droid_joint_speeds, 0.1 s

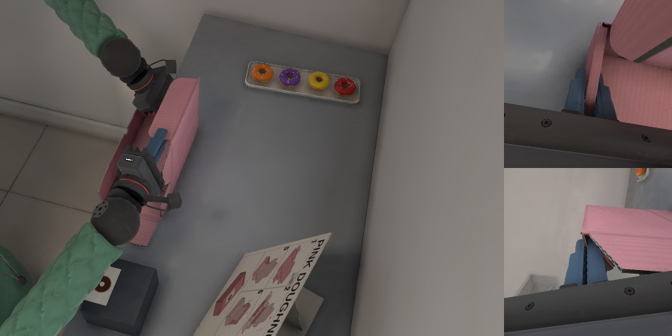R joints 38 27 -57 107 100 -19 24, 711 158 995, 24 97 2, 25 -5 -97, 2. L joints 21 59 -41 119 32 -60 42, 710 340 830, 61 -11 -78, -17 -98 0, 9. Torso joints 734. Base. Camera 879 -498 1889, 2 56 -83, 99 8 8

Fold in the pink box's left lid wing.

[-0.09, -0.07, 0.12, -0.05, 0.03, -0.11, -0.59, 0.85, 0.00, 0.00, 0.00, 0.00, 0.00, 0.00, 0.00, 0.95, 0.001, 0.000, 0.000, 0.00]
